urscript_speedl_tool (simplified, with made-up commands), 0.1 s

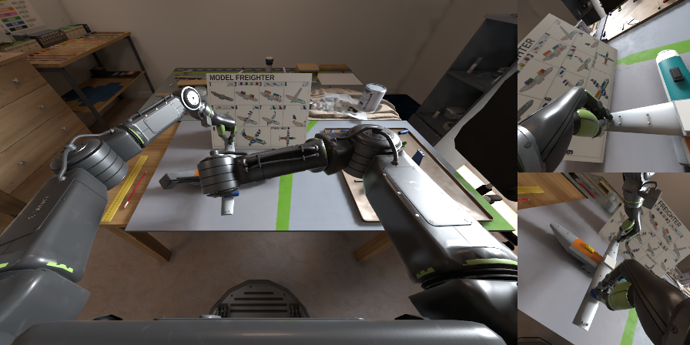R -96 429 301, 0 100 1, -11 -1 99, 0, tips 15 42 124, 24 49 125, 6 50 123, -10 41 60, -21 40 54. L -120 443 552, 1 100 2, -85 2 -53, 0, tips 15 -43 124, 24 -49 125, 5 -48 124, -10 -43 56, -22 -42 51. Base. Head 0 49. Camera 536, 0 76 66, 100 0 0

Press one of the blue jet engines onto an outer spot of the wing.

right: speedl(in_tool([-0.001, 0.004, -0.014, 0.00, 0.00, 0.00]), a=5)
right: rq_move(255)
right: set_thumb([0.000, 0.000, 0.000])
right: set_index([0.000, 0.000, 0.000])
right: set_middle([0.000, 0.000, 0.000])
right: set_ring([0.000, 0.000, 0.000])
right: set_little([0.000, 0.000, 0.000])
left: speedl(in_tool([0.001, 0.000, -0.010, 0.00, 0.00, 0.00]), a=5)
left: rq_move(255)
left: set_thumb([0.000, 0.000, 0.000])
left: set_index([0.000, 0.000, 0.000])
left: set_middle([0.000, 0.000, 0.000])
left: set_ring([0.000, 0.000, 0.000])
left: set_little([0.000, 0.000, 0.000])
set_base([0.000, 0.000, 0.00])
set_head([0.00, 0.00])
